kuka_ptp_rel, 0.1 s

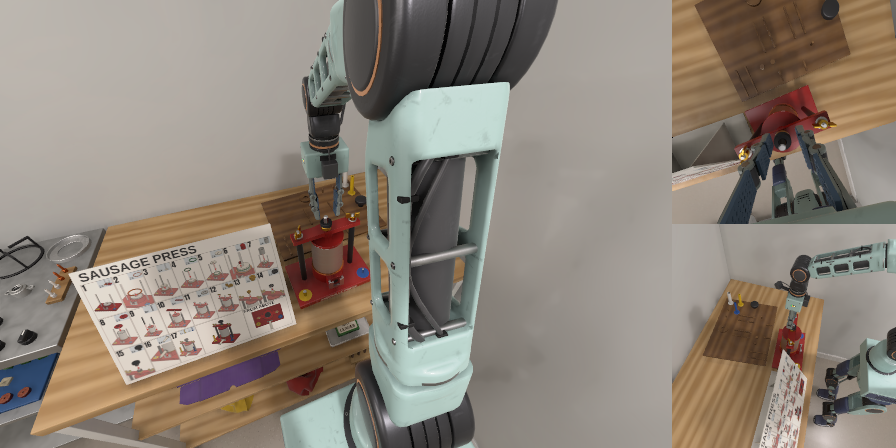R joints 6 14 0 104 0 61 -2, 475 -51 270, 1 -1 -100, -7 -100 0, 41. Torso joints 430. Base. Camera -5 106 709, 67 -25 -70, -36 -93 0

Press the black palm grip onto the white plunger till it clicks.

PTP_REL {A1 1.09, A2 1.65, A3 -0.38, A4 -2.49, A5 0.50, A6 -0.39, A7 -1.19}
